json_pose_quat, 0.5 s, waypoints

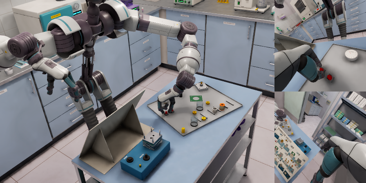R 447 -499 465, -1 1 -100, 94 35 0, 119, tips 21 -14 152, 30 130 154, 6 130 155. L 505 112 36, -1 0 -100, 71 71 0, 8, tips 21 -38 153, 23 -78 155, 9 -55 93. Base. Camera 1390 -997 1075, -60 60 -53, 74 67 -8
{"right": {"position": [0.447, -0.499, 0.465], "rotation": [0.005, -0.570, -0.822, -0.002], "gripper": 0.119, "thumb": [0.021, -0.014, 0.152], "index": [0.030, 0.130, 0.154], "middle": [0.006, 0.130, 0.155]}, "left": {"position": [0.505, 0.112, 0.036], "rotation": [0.003, -0.382, -0.924, 0.002], "gripper": 0.008, "thumb": [0.021, -0.038, 0.153], "index": [0.023, -0.078, 0.155], "middle": [0.009, -0.055, 0.093]}, "base": [0.000, 0.000, 0.000]}

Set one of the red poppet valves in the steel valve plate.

{"left": {"gripper": 0.000, "thumb": [0.022, -0.044, 0.154], "index": [0.024, -0.070, 0.155]}}
